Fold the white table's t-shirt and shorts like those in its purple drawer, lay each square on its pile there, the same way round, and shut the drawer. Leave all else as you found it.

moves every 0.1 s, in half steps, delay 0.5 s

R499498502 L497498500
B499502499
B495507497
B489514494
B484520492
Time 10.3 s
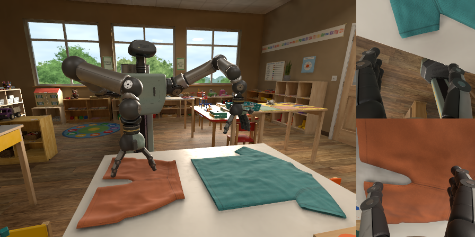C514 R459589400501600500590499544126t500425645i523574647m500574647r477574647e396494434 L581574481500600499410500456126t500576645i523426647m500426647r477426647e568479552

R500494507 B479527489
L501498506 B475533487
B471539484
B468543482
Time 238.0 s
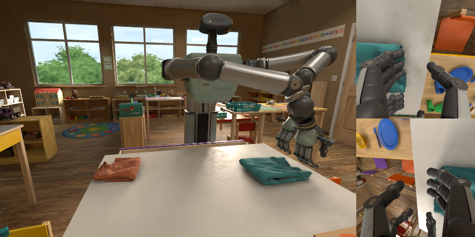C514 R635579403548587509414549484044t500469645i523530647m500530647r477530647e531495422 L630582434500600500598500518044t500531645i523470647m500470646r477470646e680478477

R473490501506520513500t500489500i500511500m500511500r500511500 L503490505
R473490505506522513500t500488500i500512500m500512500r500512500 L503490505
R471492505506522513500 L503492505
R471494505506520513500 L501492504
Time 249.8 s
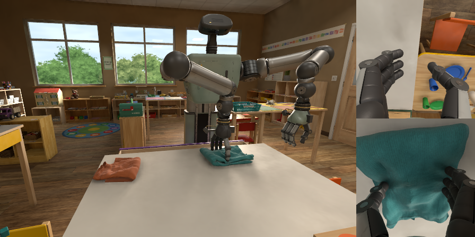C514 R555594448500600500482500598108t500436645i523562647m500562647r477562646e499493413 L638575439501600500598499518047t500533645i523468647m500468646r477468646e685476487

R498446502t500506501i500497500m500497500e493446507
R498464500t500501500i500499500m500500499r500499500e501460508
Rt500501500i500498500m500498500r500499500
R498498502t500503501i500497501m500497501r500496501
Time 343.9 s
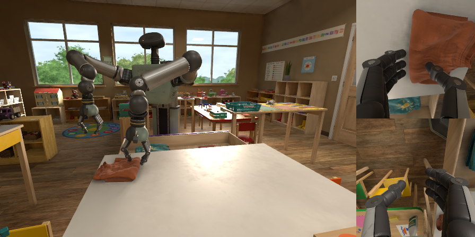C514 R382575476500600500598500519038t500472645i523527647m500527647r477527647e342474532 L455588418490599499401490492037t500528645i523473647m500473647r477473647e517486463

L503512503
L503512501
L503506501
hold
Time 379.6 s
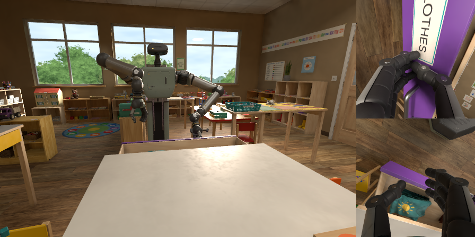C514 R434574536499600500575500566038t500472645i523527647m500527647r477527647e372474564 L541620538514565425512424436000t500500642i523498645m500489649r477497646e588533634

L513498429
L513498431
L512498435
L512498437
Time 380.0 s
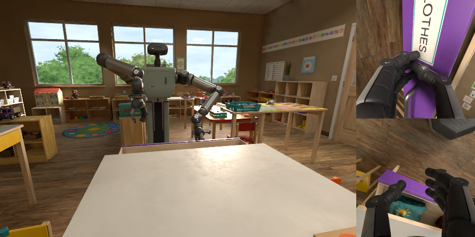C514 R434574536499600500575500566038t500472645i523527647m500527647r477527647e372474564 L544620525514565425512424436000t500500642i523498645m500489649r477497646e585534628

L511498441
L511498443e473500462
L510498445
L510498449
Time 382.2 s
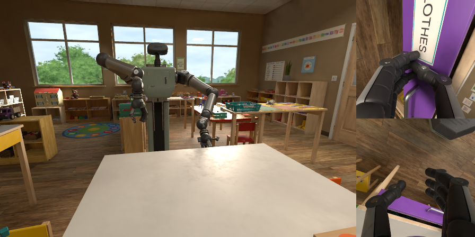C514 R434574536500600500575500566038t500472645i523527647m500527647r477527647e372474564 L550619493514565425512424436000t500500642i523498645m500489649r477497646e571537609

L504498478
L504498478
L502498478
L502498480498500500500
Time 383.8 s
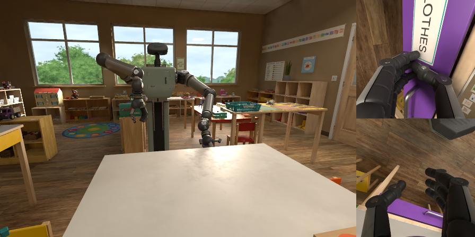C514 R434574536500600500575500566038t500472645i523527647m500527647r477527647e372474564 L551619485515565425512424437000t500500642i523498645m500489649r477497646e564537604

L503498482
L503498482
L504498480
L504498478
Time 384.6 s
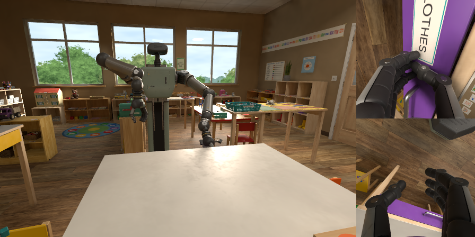C514 R434574536500600500575500566038t500472645i523527647m500527647r477527647e372474564 L552619483515565425512424436000t500500641i523498645m500489649r477497646e562538602

hold
hold
R499498504t500498500i500501500m500501500r500501500 L496492509496502501500t500502501m500508497
R499498506t500495500i500505500m500505500r500505500 L494488521t500505502i500497500m500505497r500497500
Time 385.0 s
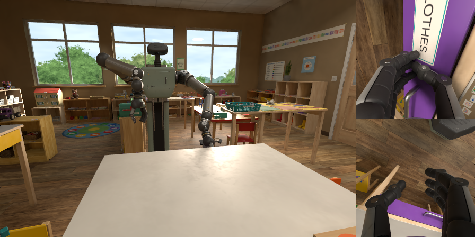C514 R434575535499600500575500566038t500472645i523527647m500527647r477527647e372474564 L552620483515565426512424436000t500500642i523498646m500489649r477497646e563538602

R499498508t500492500i500508500m500508500r500508500 L494490529500500500500t500509502i500492501m500501498r500493501
R498498510t500489500i500511500m500511500r500511500 L492492531t500510502i500490501m500498499r500491501
R496500509t500488500i500512500m500512500r500512500 L494492533m500498499
R496500509t500487500i500512500m500512500r500512500 L496490534
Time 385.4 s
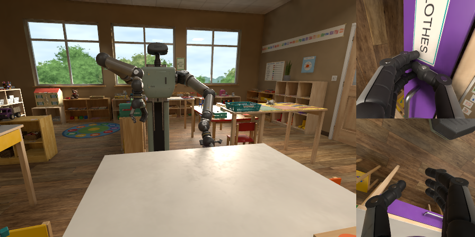C514 R434574536499600500575500566038t500471645i523527647m500527647r477527647e372474564 L551619483514564425512424437000t500502642i523498646m500489648r477497646e564537603

R498498512t500488500i500511500m500511500r500511500 L496488534
R497498514t500492499 L495488538t500502500m500499500r500499500
R497500514 L494486540t500505500i500496500m500496500r500496500
R497500514 L494486540504502501500t500508500i500493500m500492500r500492500
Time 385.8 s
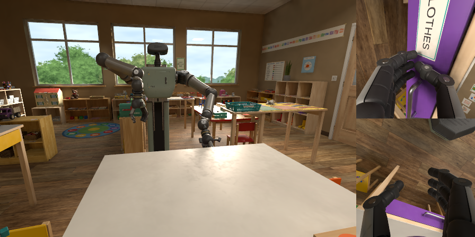C514 R433574537499600500575500566058t500462646i523537647m500537647r477537647e371474564 L550618490514564425512424437004t500511645i523490647m500489647r477490647e569536608

R495498513 L494484542506502501500t500511500i500490500m500489500r500490500
R495498513 L496480544504500501500t500512500i500488500m500488500r500488500
R497498514 L495480546504500501500t500512500i500488500m500488500r500488500
R497500516 L495480548506500501500t500510500i500491500m500491500r500491500
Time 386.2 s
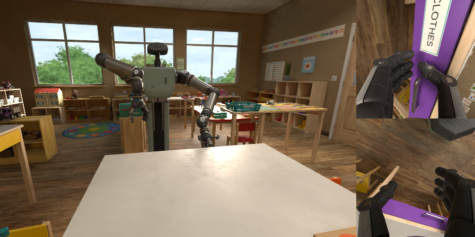C514 R433574539499600500575500566077t500452645i523547647m500547647r477547647e370474565 L550616496514564425512424437007t500513645i523488647m500488647r477488647e575535613

R495500515 L497478548506500501500i500494500
R495500513 L497476550506502501500t500501500i500500499m500501500r500500499
R498498512 L497474550508500501500t500502500i500498500m500498500r500498500
R498498512 L495472550510500502500t500505500i500495500m500495500r500495500
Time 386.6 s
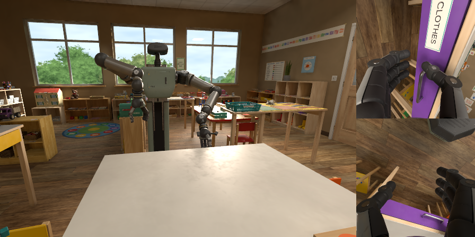C514 R433574542499600500575500566079t500451645i523548647m500548647r477548647e369474565 L549612506514567427512426434030t500524645i523477647m500477647r477477647e581532619

R498498512 L495474550510500502500t500509500i500491500m500491500r500491500
R498498512 L496472552512500502500t500511500i500489500m500489500r500489500
R496498509 L496470552512500502500t500512500i500488500m500488500r500488500
R497500507 L494470552512500502500t500512500i500488500m500488500r500488500e512474510
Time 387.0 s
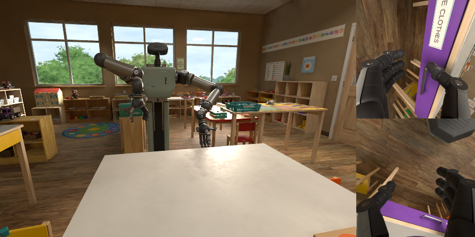C514 R432575545499600500575500566079t500451645i523548647m500548647r477548647e367474565 L548608516513570430513429431043t500531645i523471646m500471647r477471646e586528625

R499500508 L494472552512500502500i500492500m500492500r500492500
R499500508 L497472548512500502500
L496482532
hold
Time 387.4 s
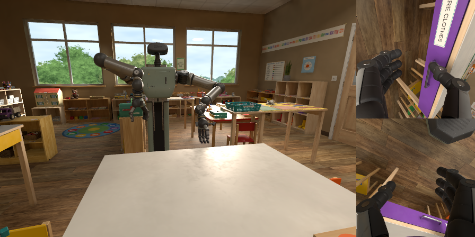C514 R432574547499600500575500566079t500451645i523548647m500548647r477548647e366474566 L547602528511576436514435425060t500539645i523462647m500462647r477462647e590524630

hold
hold
hold
hold
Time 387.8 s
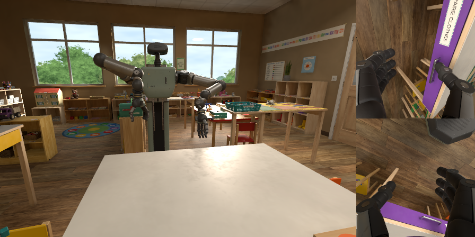C514 R432575548499600500575500566079t500451645i523548647m500548647r477548647e366474566 L546597538510581442515441421078t500549645i523453647m500453647r477453647e592520633

hold
hold
hold
hold
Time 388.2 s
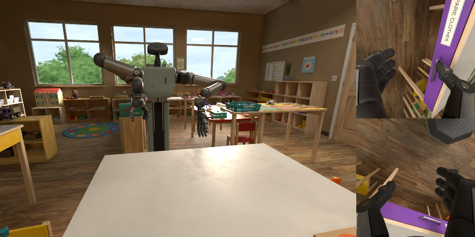C514 R432575548499600500575500566079t500451645i523548647m500548647r477548647e366474566 L546597539510581442515441420079t500549645i523452647m500452647r477452647e592520633

hold
hold
hold
hold
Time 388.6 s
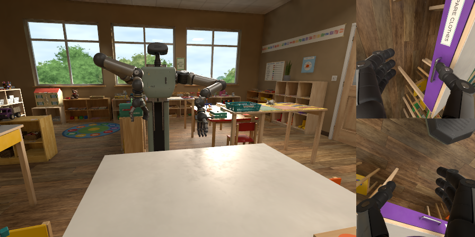C514 R432575548499600500575500566079t500451645i523548647m500548647r477548647e366474566 L546597539510581442515441420079t500549645i523452647m500452647r477452647e592520633

hold
hold
hold
hold
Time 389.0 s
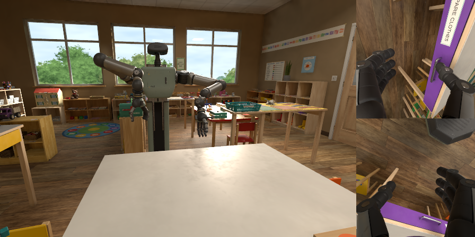C514 R432575548499600500575500566079t500451645i523548647m500548647r477548647e366474566 L546597539510581442515441420079t500549645i523452647m500452647r477452647e592520633

done
